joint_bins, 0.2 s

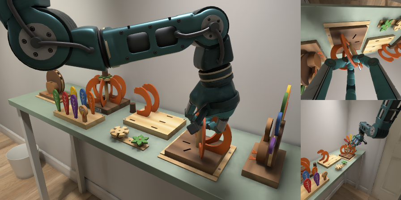R joints 40 14 86 -5 -83 -101, 458 -220 129, 44 35 -82, 27 82 50, 0, tips 0 -6 151, 11 6 152, -5 3 151. Torso joints 830. Base. Camera 18 -446 381, 68 63 -37, 68 -73 -1

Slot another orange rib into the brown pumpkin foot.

128 128 121 128 135 129 36 128 128 128 129 128 128 128 128 128 128 128 128 128
